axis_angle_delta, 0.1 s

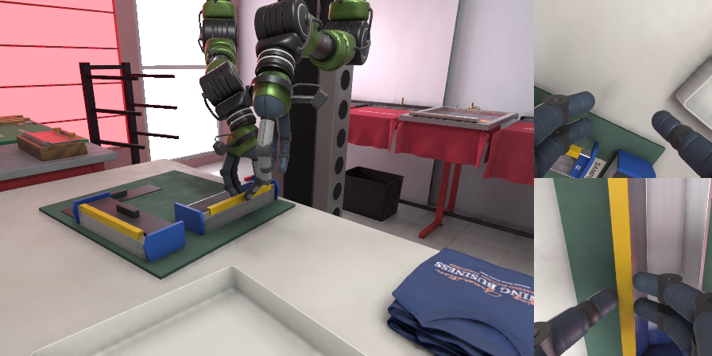R 395 151 64, 1 -7 -100, 3 -100 7, 11, tips 0 -12 143, 12 16 146, -12 15 146. L 499 306 172, 0 0 -100, 92 40 0, 46, tips 0 32 146, 12 -30 147, -12 -31 147. Base. Camera 956 651 341, -75 -58 -31, -61 79 1

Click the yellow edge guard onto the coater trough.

right position: 0.1 -0.5 1.9; rotation: -0.02 0.67 0.74 0.1; gripper: 2.9; thumb: 0.0 -1.5 0.0; index: 0.0 1.2 0.0; middle: 0.0 1.2 0.0
left position: 0.0 0.0 0.0; gripper: 4.6; thumb: 0.0 0.0 0.0; index: 0.0 0.0 0.0; middle: 0.0 0.0 0.0
base: 0.0 0.0 0.0
